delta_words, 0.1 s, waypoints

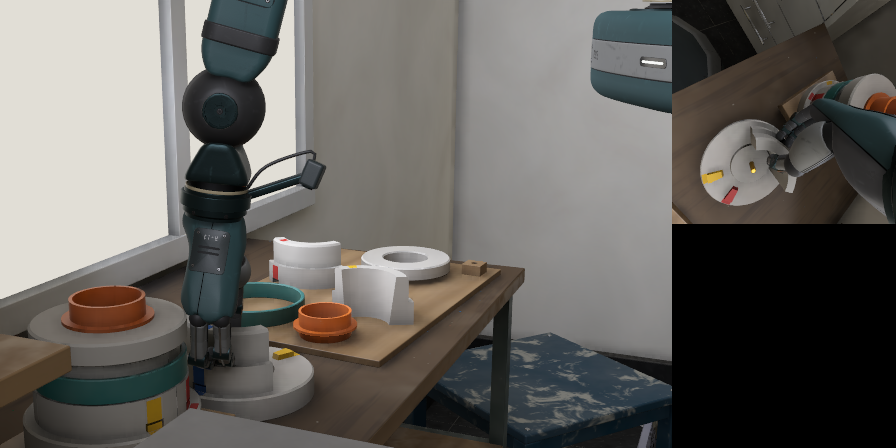R -110 321 890, 1 81 59, -21 58 -79, 24, tips 16 27 124, 22 67 125, 4 66 124. Base. Camera 404, 0 22 97, 100 0 0

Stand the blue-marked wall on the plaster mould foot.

R up 1 near 1 tipaway 0 open 11t499494500i500505500m500506501
